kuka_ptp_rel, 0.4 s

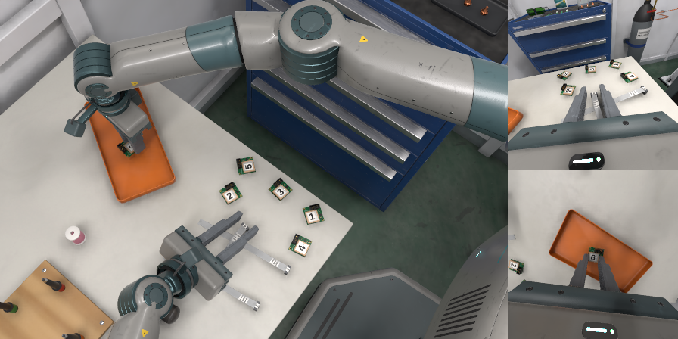R joints 85 -3 -96 41 -90 82 -38, 761 28 43, 0 0 -100, 99 -14 0, 24. L joints 62 49 -91 111 -59 34 -69, 475 38 25, -13 -86 -50, -99 15 0, 32. Torso joints 739. Camera 309 252 962, 21 -32 -92, -82 -57 1

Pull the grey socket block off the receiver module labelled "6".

R: PTP_REL {A1 -1.24, A2 -0.58, A3 -0.38, A4 -1.39, A5 -0.41, A6 -1.10, A7 -0.68}
R: GRIP(0.0)
L: PTP_REL {A1 2.38, A2 1.97, A3 0.81, A4 2.29, A5 0.65, A6 1.45, A7 2.10}
